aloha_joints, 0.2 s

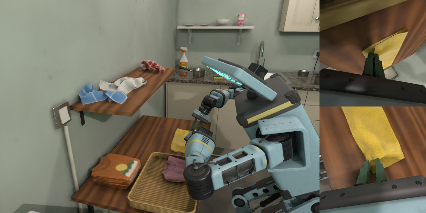R joints 87 75 -62 138 69 -53 -23, 440 -213 828, 42 48 -77, 91 -17 39, 14. L joints 108 38 -87 132 51 -60 163, 433 6 826, 34 -58 -74, 78 -26 56, 2. Torso joints 308. Base. Camera 321 1062 1491, 24 -90 -37, -97 -26 -1
[1.885, 0.666, -1.511, 2.308, 0.890, -1.039, 2.850, 0.02, 1.515, 1.314, -1.082, 2.412, 1.210, -0.917, -0.398, 0.13, 0.308, 0.000, 0.000, 0.000]

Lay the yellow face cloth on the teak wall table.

[1.884, 0.666, -1.511, 2.309, 0.888, -1.040, 2.851, 0.00, 1.502, 1.359, -1.079, 2.427, 1.230, -0.889, -0.421, 0.13, 0.308, 0.000, 0.000, 0.000]
